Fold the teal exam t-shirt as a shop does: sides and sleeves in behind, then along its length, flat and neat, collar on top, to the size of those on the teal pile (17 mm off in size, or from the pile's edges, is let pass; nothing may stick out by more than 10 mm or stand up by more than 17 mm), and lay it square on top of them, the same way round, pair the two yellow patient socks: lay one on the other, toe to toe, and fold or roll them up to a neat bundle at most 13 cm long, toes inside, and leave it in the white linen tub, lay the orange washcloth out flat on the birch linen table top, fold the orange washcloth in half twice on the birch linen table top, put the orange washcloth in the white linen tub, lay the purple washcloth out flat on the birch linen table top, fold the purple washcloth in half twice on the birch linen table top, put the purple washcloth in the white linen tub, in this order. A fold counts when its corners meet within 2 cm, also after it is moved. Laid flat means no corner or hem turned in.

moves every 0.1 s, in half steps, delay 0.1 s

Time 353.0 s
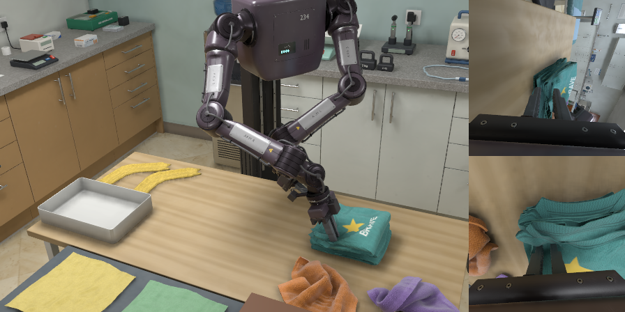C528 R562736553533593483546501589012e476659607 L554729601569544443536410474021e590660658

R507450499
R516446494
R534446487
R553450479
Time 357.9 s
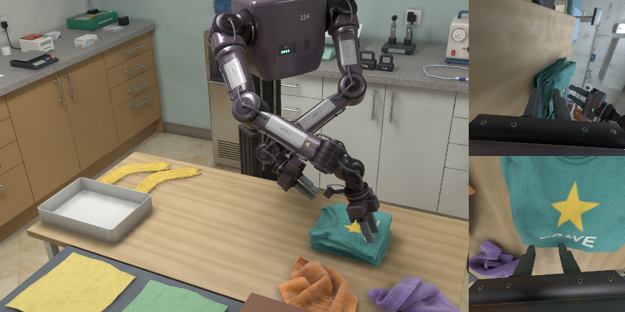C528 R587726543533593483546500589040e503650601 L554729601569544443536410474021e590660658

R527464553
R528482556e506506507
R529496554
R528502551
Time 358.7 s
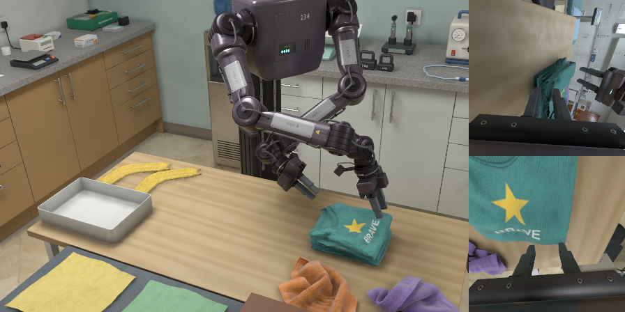C528 R597722562533593483547500588040e503655605 L554729601569544443536410474021e590660658

hold
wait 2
R501498503
R501510503
R501532503
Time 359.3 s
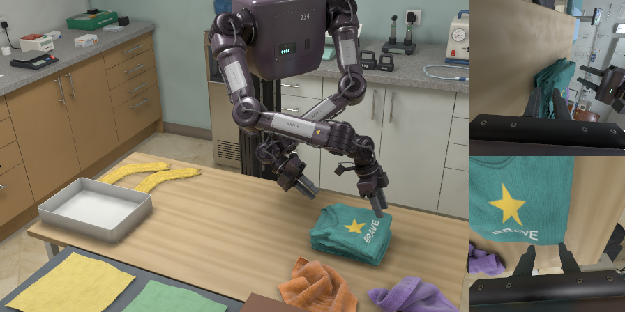C528 R598722563534593483547500588040e503655605 L554729601569544443536410474021e590660658

R499546502
R499546502
R498538504499498502500
R498532504
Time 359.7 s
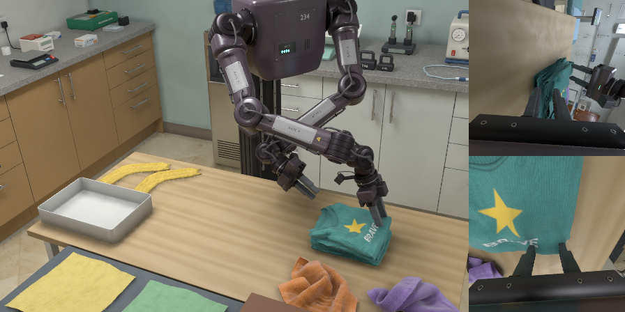C528 R598731562534593483547500588040e504656606 L554729601569544443536410474021e590660658

R501524503
R499518502
R498510504
R498506504
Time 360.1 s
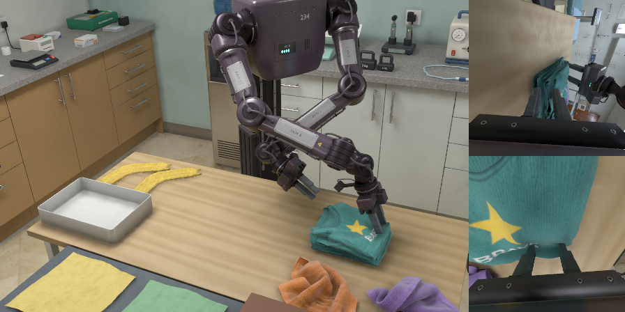C528 R598736562533593483546500589040e506657607 L554729601569544443536410475021e590660658

hold
hold
R501494503
R499484502
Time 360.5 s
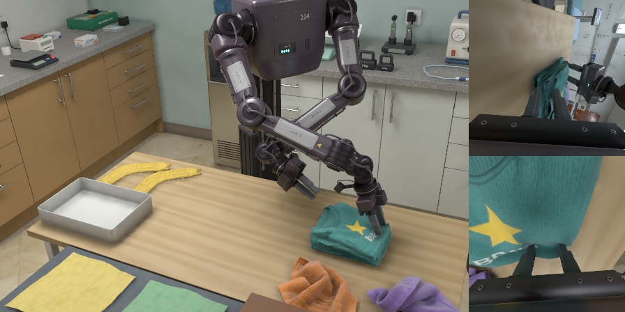C528 R598737563533593483546500589040e506657607 L554729601569544443536410474021e590660658

R499470502
R501458503
R499454502
R500460504
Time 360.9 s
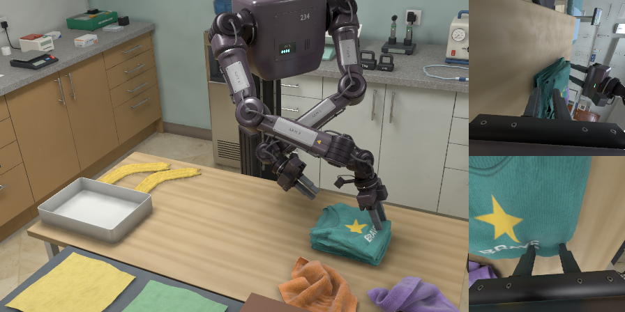C528 R598731562533593483546500589040e505656607 L554729601569544443536410474021e590660658

R495472507
R487484510
R476494516
R464494522
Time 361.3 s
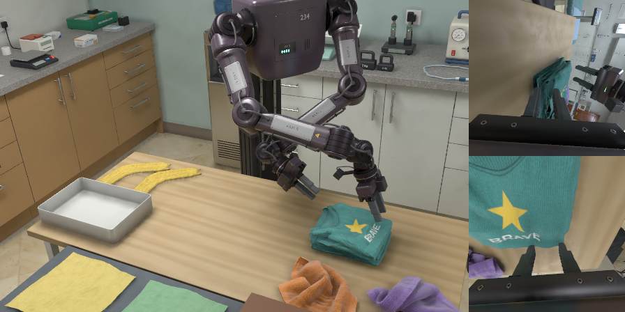C528 R596725563533593483546500589040e502657606 L554729601569544443536410474021e590660658

R457496523e457510499
R460496522
R470500518
R486502511
